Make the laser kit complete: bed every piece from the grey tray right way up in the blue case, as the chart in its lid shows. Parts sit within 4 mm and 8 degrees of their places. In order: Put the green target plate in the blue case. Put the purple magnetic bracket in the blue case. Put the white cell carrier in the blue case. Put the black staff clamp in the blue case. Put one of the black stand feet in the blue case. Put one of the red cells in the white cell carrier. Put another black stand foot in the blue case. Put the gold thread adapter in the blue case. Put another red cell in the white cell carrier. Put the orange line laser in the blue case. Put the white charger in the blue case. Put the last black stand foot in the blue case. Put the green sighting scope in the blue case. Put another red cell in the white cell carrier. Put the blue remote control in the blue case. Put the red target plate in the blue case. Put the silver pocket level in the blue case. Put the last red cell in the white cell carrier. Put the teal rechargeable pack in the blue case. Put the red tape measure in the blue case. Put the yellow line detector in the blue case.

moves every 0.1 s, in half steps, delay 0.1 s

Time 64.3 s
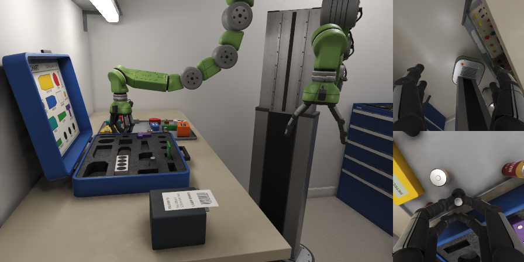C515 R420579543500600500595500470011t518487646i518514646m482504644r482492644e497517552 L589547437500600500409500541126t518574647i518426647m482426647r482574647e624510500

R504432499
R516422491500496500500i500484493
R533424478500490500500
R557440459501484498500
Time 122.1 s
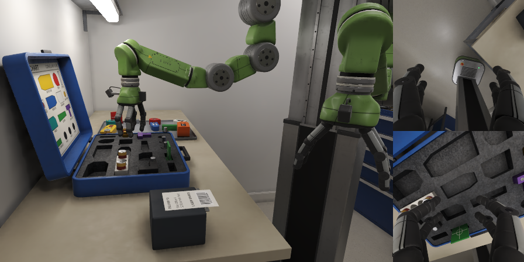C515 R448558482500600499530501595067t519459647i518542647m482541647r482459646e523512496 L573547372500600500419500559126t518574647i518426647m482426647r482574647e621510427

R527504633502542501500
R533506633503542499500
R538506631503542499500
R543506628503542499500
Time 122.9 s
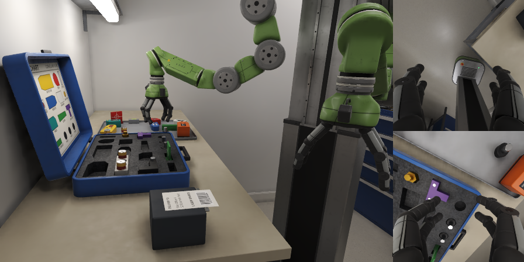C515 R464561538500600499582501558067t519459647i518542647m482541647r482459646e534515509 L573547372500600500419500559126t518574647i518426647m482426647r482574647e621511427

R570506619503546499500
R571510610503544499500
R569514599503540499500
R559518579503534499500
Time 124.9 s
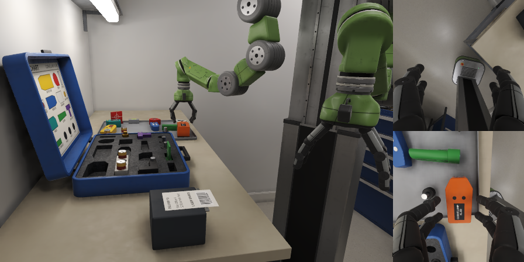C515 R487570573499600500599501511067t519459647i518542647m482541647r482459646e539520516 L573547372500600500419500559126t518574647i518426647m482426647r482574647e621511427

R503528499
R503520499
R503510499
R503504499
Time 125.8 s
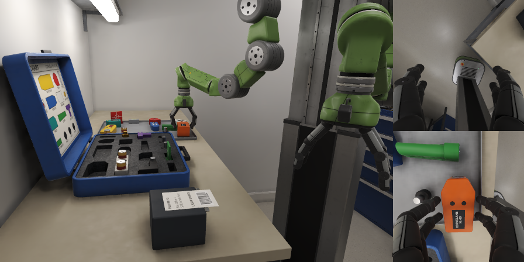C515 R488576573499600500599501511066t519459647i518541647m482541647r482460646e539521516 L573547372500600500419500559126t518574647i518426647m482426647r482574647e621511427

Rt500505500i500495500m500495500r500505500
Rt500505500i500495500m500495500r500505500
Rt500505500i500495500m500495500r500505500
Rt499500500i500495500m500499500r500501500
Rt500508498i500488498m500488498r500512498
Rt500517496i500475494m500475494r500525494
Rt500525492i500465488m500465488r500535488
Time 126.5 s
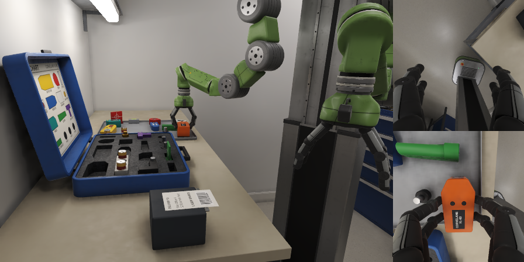C515 R488576573500600500599501511052t519466646i518534647m482534646r482466646e539521516 L573547372500600500419500559126t518574647i518426647m482426647r482574647e621511427

Rm500466489r500534489
R500490500t500524493
R500480500
R501460498
R501438496
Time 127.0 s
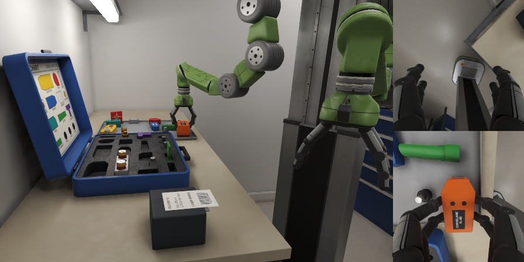C515 R487573573500600500599500511052t519467646i518534646m482534646r482466646e539520516 L573547372500600500419500559126t518574647i518426647m482426647r482574647e621511427

R492424487
R477422468
R459436443
R442454418500498500500
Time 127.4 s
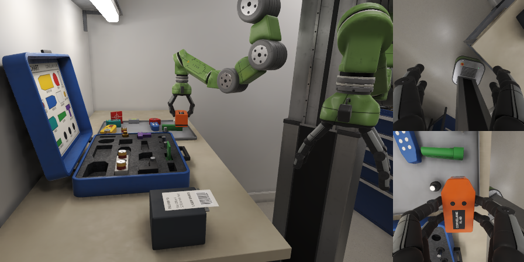C515 R482558566499600500599501511052t519467646i518534646m482534646r482466646e538515515 L573547372500600500419500559126t518574647i518426647m482426647r482574647e621511427

R431468401498496499500
R427476389498496499500
R429480383
R432480382499498502500e473488475
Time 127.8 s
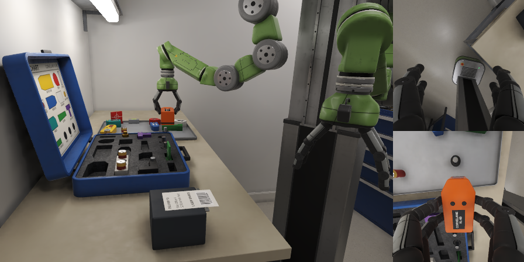C515 R467553542500600500599500514052t519467646i518534646m482534646r482466646e533513510 L573547372500600500419500559126t518574647i518426647m482426647r482574647e621511427

R435480381499496502500e470486477
R438482378e466482475 Le500502500
R443486375497498501500e463486472
R447484375497496501500e456492469
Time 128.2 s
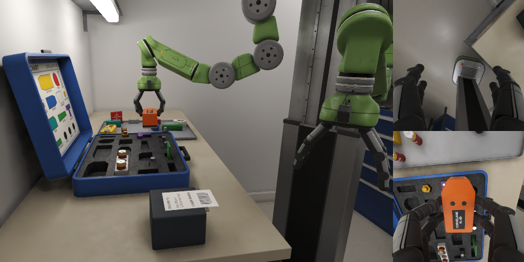C515 R452551516500600501599500516052t519467646i518534646m482534646r482466646e525510504 L573547372500600500419500559126t518574647i518426647m482426647r482574647e621511427

R450486374e455492465
R452486372497498501500
R458484370497498501500
R460484369499496504500
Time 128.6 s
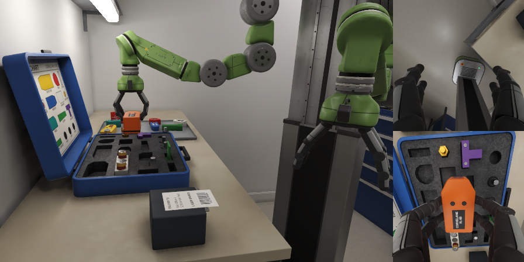C515 R441549488501600500598499518052t519467646i518534646m482534646r482466646e515508495 L573547372500600500419500559126t518574647i518426647m482426647r482574647e621511427

R465486368
R470488366499498502500
R473492367497498501500
R477494370497496503500
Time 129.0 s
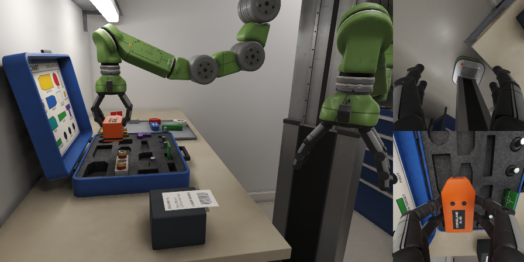C515 R434548458501600501598499520052t519467646i518534646m482534646r482466646e504504482 L573547372500600500419500559126t518574647i518426647m482426647r482574647e621511427

R483504388
R489520411
R493534442
R498542471
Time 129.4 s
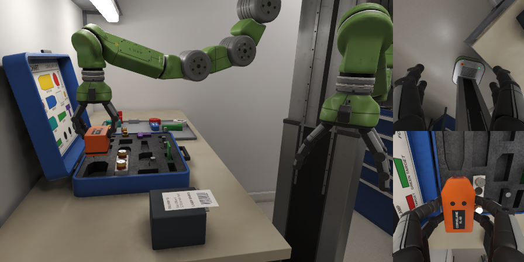C515 R430554438500600501598499521052t519467646i518534646m482534646r482466646e499502472 L573547372500600500419500559126t518574647i518426647m482426647r482574647e621511427

R502538490
R503528499
R501514503
hold
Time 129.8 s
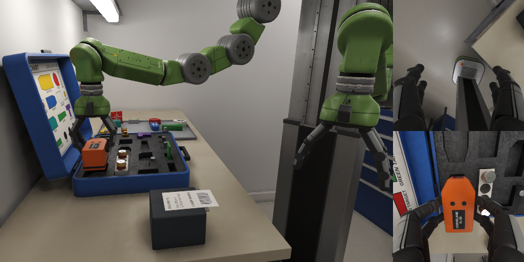C515 R430561437500600500598500521052t519467646i518534646m482534646r482466646e499504472 L573547372500600500419500559126t518574647i518426647m482426647r482574647e621511427

R502496501500498500500
R502494501
hold
hold
hold
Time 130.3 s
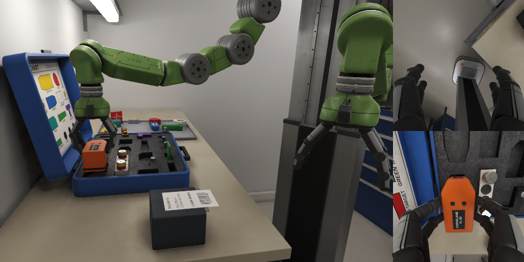C515 R430561437500600500598500522052t519467646i518534646m482534646r482466646e499504472 L573547372500600500419500559126t518574647i518426647m482426647r482574647e621511427

hold
R504492501
hold
R504494501
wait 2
R501500503
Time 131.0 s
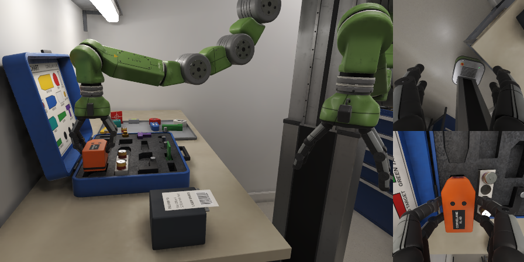C515 R430561437500600500598500522052t519467646i518534646m482534646r482466646e499504472 L573547372500600500419500559126t518574647i518426647m482426647r482574647e621511427

R501506504
R501508503
R502504501
hold
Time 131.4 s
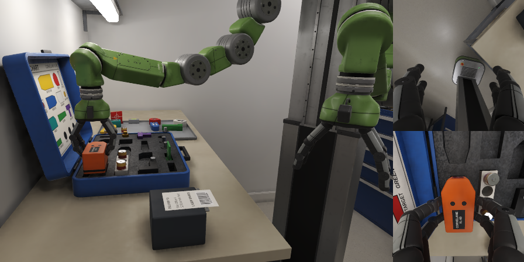C515 R430564437500600500598500522052t519467646i518534646m482534646r482466646e499505472 L573547372500600500419500559126t518574647i518426647m482426647r482574647e621511427

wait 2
R502496501
R502500501
R502502501
R503504499
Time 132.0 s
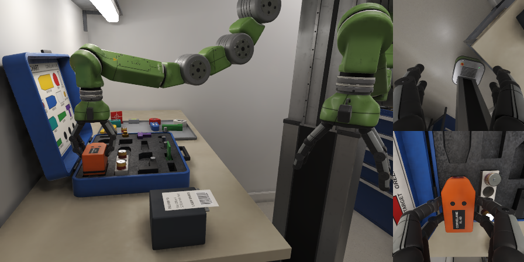C515 R430564437500600500598500522052t519467646i518534646m482534646r482466646e499505472 L573547372500600500419500559126t518574647i518426647m482426647r482574647e621511427

R503504499
R504504501
R504504501
R504506501
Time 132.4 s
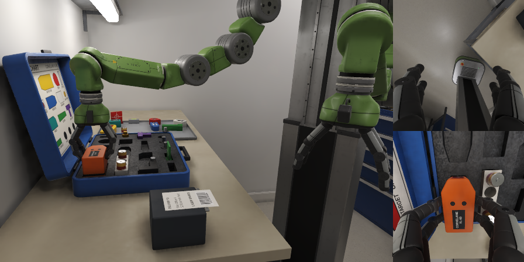C515 R430567437500600500598500522052t519467646i518534646m482534646r482466646e499506472 L573547372500600500419500559126t518574647i518426647m482426647r482574647e621511427

R504506501
R504506501
R502504501
R502504501
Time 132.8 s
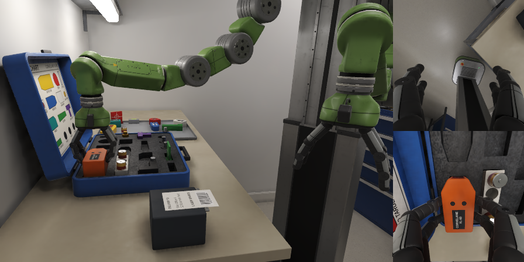C515 R430569437500600500598500522052t519467646i518534646m482534646r482466646e499506472 L573547372500600500419500559126t518574647i518426647m482426647r482574647e621511427

R502504501
R504506501
R504506501
R504506501
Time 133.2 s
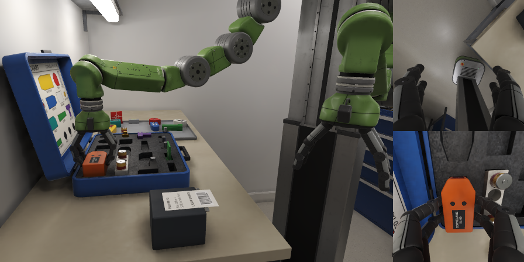C515 R430572437500600500598500522052t519467646i518534646m482534646r482466646e499507472 L573547372500600500419500559126t518574647i518426647m482426647r482574647e621511427

R502504501
R502504501
R504502499
R504498499
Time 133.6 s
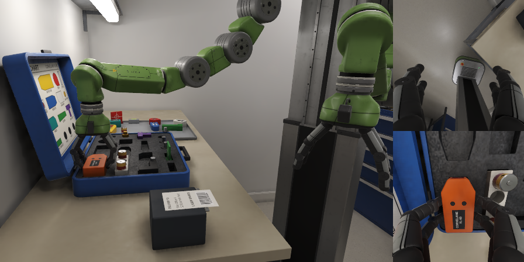C515 R429574437500600500598500522052t519467646i518534646m482534646r482466646e499507472 L573547372500600500419500559126t518574647i518426647m482426647r482574647e621511427

hold
hold
R504502501t500512498i500482496m500482496r500518496
R504504501t500501500i500499500m500499500r500501500
R504502501t500499500i500501500m500501500r500499500
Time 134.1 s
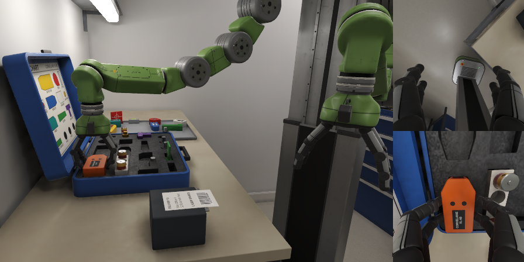C515 R430574437500600500598500522053t519466646i518535647m482535646r482466646e499507472 L573547372500600500419500559126t518574647i518426647m482426647r482574647e621511427

R504500501t500499500i500501500m500501500r500499500
R504498501t500498500i500502500m500502500r500499500
R504494501t500498500i500502500m500502500r500498500
R504486501t500495500i500505500m500505500r500495500
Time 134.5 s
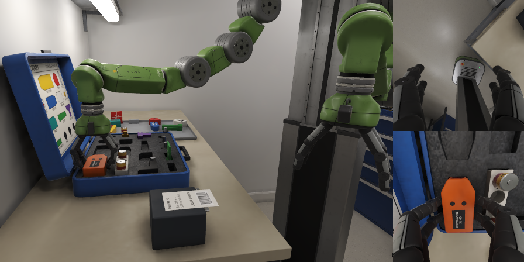C515 R430574437500600500598500522058t519463646i518537647m482537646r482463646e499507472 L573547372500600500419500559126t518574647i518426647m482426647r482574647e621511427

R503474503t500496500i500504500m500504500
R503458510500502500500i500502500r500497500
R508446520500506500500m500501500
R514444543500516500500
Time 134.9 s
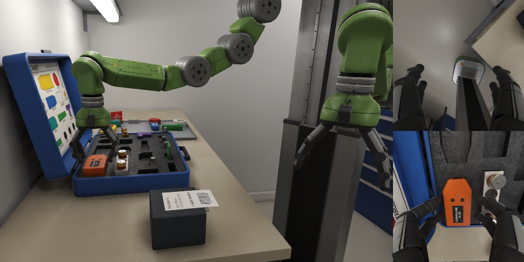C515 R430565439500600500598501520065t519459646i518540647m482541646r482459646e500507473 L573547372500600500419500559126t518574647i518426647m482426647r482574647e621511427

R522450569500526500500
R529466597501534498500
R532484618501542498500
R535496627501546498500
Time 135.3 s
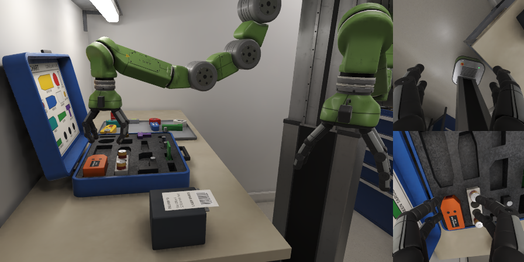C515 R436558459499600499600501495065t519459646i518540647m482541646r482459646e508512484 L573547372500600500419500559126t518574647i518426647m482426647r482574647e621511427

R537502628503546497500
R537506628503546497500
R537510628501548498500
R537510628501548498500
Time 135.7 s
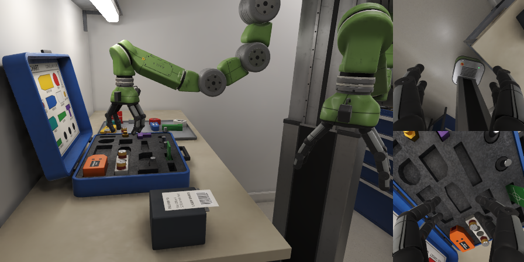C515 R443559487499600499592501460065t519459646i518540647m482541646r482459646e518517496 L573547372500600500419500559126t518574647i518426647m482426647r482574647e621511427

R537508628503546499500
R536510630503546499500
R536510630503548499500
R537510628501548498500
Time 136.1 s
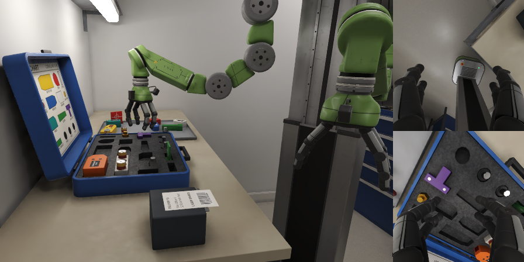C515 R451561514499600499572500431065t519459646i518540647m482541646r482459646e525520504 L573547372500600500419500559126t518574647i518426647m482426647r482574647e621511427

R538510631501548498500
R538508631503546499500
R539508629503546499500
R539510629503548499500
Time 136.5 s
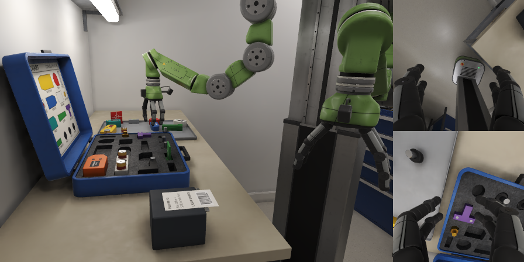C515 R459563542499600499544500410065t519459646i518540647m482541646r482459646e527521512 L573547372500600500419500559126t518574647i518426647m482426647r482574647e620511426

R536510630503548499500
R538510631503548499500
R539508629503546499500
R539508629502546501500
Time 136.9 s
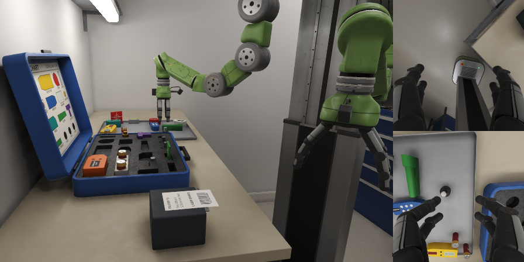C515 R466565571500600499510499400065t519459646i518540647m482541646r482459646e525520524 L573547372500600500419500559126t518574647i518426647m482426647r482574647e620511426

R536508630502548501500
R537510628503548499500
R537510626503546499500
R537510622504544501500
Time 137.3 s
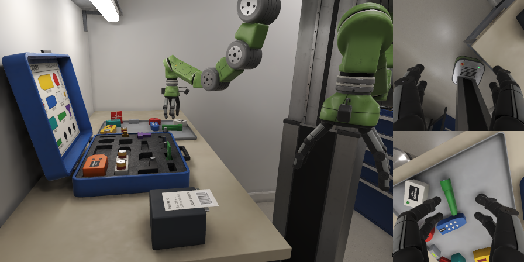C515 R474568598501600499474499403065t519459646i518540647m482541646r482459646e522515540 L573547372500600500419500559126t518574647i518426647m482426647r482574647e620511426

R533514614504542501500
R528518589502534501500
R520520562504524501500
R512520536504514501500
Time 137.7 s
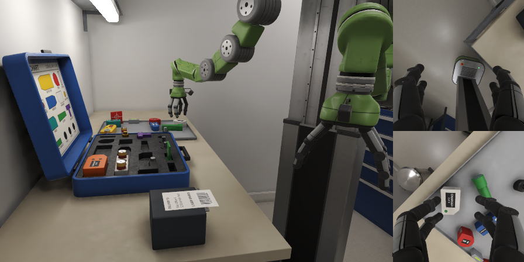C515 R480572618500600499451500413065t519459646i518540647m482541646r482459646e520506553 L573547372500600500419500559126t518574647i518426647m482426647r482574647e620511426

R505516515
R501508503
hold
R503500499
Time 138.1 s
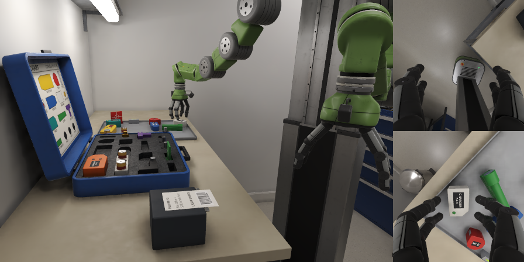C515 R480575621500600500449500414065t519459646i518540647m482541646r482459646e520505555 L573547372500600500419500559126t518574647i518426647m482426647r482574647e620511426

hold
hold
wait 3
R499498496
hold
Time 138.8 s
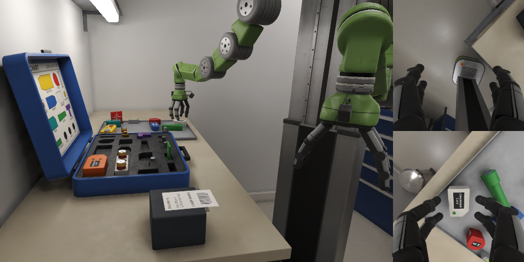C515 R480575621500600500449500414065t519459646i518540647m482541646r482459646e520506555 L573547372500600500419500559126t518574647i518426647m482426647r482574647e620511426

hold
hold
R503502497m500499500r500501500
R504508495t500507499i500490499m500490499r500510499
R504518495t500502500i500498500m500498500r500502500
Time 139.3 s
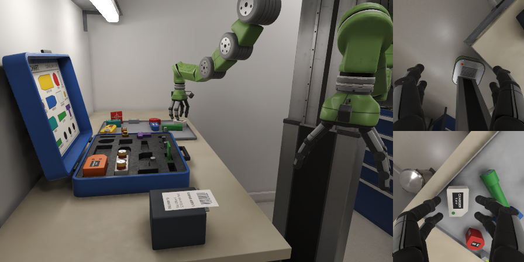C515 R480575620500600500449500414065t519459646i518540647m482540646r482460646e521506554 L573547372500600500419500559126t518574647i518426647m482426647r482574647e620511426

R504526495t500505500i500494500m500494500r500506500
R503524497t500500501i500501501m500501501r500499501
R503516499i500501500
R503508499
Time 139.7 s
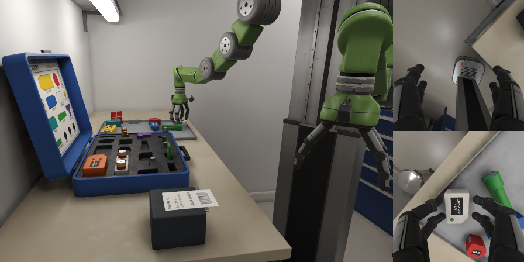C515 R480581620500600500449500414055t519464647i518535647m482535647r482465647e520506554 L573547372500600500419500559126t518574647i518426647m482426647r482574647e620511426

Rm500501500r500499500
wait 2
Rt500505500i500495500m500495500r500505500
R501500498
Rt500505500i500495500m500495500r500505500
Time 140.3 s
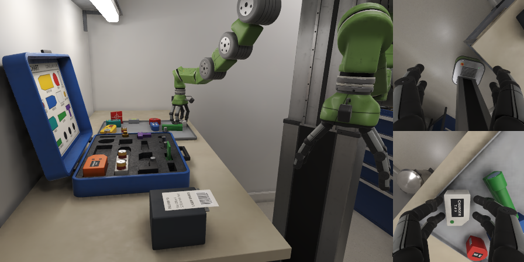C515 R481581620500600500449500414054t519465647i518535647m482535647r482465647e520506554 L573547372500600500419500559126t518574647i518426647m482426647r482574647e620511426

Rt500506500i500495500m500494500r500505500
Rt500506500i500495500m500494500r500505500
Rt500501500i500495500m500494500r500506500
Rt500506498i500492498m500491498r500509498
Rt500513496i500483495m500482494r500518495
Rt500519494i500476492m500475491r500525491
Rt500517495
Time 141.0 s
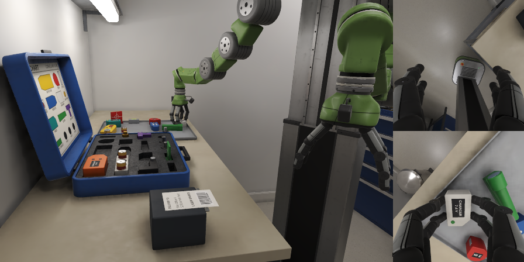C515 R480582619500600500449500414043t519471647i518529646m482529647r482470647e520507554 L573547372500600500419500559126t518574647i518426647m482426647r482574647e620511426

R503490499r500524492
R503480499
R500464494500498500500
R497446486500494500500
